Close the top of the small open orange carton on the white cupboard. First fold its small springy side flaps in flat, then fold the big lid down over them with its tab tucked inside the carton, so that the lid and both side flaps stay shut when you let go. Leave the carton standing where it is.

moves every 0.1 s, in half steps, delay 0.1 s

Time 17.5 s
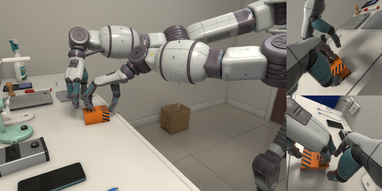C520 R440573437503600501491502400035t521519653i521596655m509554593e541520496 L460580435477597492596524515058t522481653i530403655m505403655e596522384

R498450504500504500500t500493500i500507500 L511482502t500502500i501499500m500497500e490466475
R499418510500506500500t500490500i500510500 L530458509t500505500i500495500m500494500e494466458
R503404515500508500500t500489500i500511500 L552440516501500497500t500509501i500491500m501492500
R501396523500512500500t500488500i500511500 L570432518t500511501i500489500m501490500
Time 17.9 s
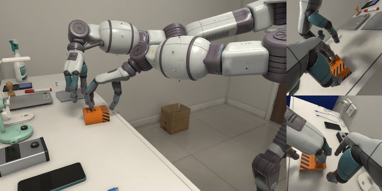C520 R439562438503600502487502401047t521512653i521605655m509554593e541516502 L464574437478597492596523515064t521484653i530400655m505399655e595517376

R502404528499512498500t500488500i500511500 L582436522t500512500i500489500m500490500
R500420529499512498500t500488500i500511500 L584448521t500511500i500489500m500489500e510488443
R501438526500510500500t500489500i500509500 L578458520t500511500i500489500m500489500e508488454
R501460519500508500500t500489500i500510499 L563472515t500511500i500489500m500489500e508492468
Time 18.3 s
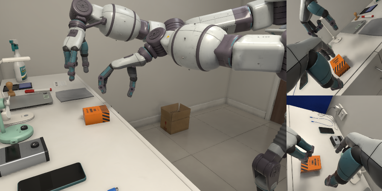C520 R440543443503600501479502402069t521497653i521619655m509554593e540512509 L480562441477597492596524515092t521498654i530386655m506386655e598515363

R501472512500506500500t500491499i500509498 L545482513t500511499i500490499m500489499
R500488507i501506498 L523492506t500510498i500490498m500489499
hold
Li500496499m500496500
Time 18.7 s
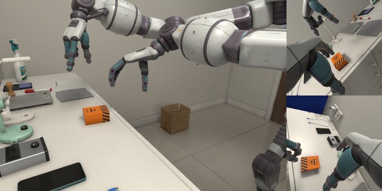C520 R440538446503600501475502403083t521487652i521627653m509554593e541511511 L488559443478597492596523515118t521511652i530373654m506372654e599515361

Ri500503499
L500498500
hold
hold
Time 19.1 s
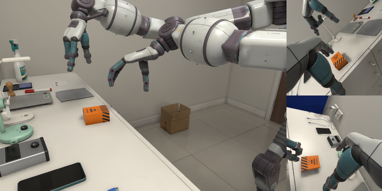C520 R440538446503600501475502403083t521487652i522627654m509554593e541511511 L488559443479597492596522515119t521513652i530370653m506370654e599515361

hold
hold
hold
hold
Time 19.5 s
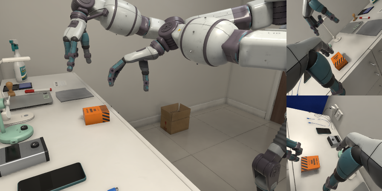C520 R440538446503600501475502403084t521486652i522627654m509554593e541511511 L488559443479597492596522515119t521513652i530370653m506370654e599515361

hold
hold
hold
hold
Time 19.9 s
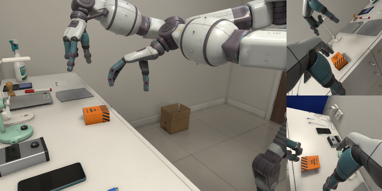C520 R440538446503600501475502403084t521486652i522627654m509554593e541511511 L488558443479597492596522515119t521513652i530370653m506370654e599515361

hold
hold
hold
hold
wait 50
done
